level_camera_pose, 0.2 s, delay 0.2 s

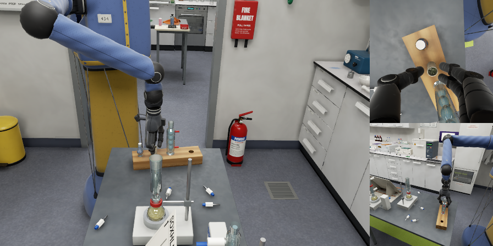R -107 745 1171, 1 100 6, 20 -6 98, 34, tips 0 -29 177, 15 27 178, -15 28 178. Camera 838, 2 47 88, 100 -4 0
R473686543501600506520494598034t500500500i500500500m500500500

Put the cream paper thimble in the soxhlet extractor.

R473686543501600506520494598018t500509500i500491500m500491500
